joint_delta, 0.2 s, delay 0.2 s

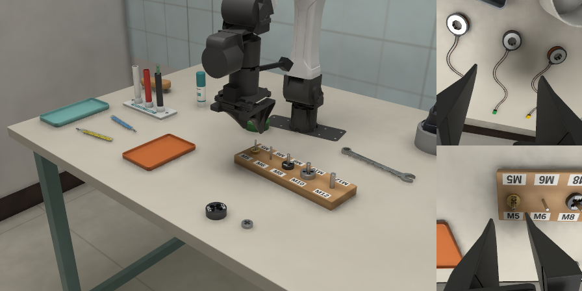R joints -4 -3 116 66 92 -1, 272 -323 82, 0 -3 -100, 5 100 -3, 38. L joints 2 25 75 80 91 1, 397 294 115, -1 3 -100, 2 100 3, 75. Camera 1066 113 491, -75 -49 -45, -54 84 -2

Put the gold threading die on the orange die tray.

R498493516486500499500
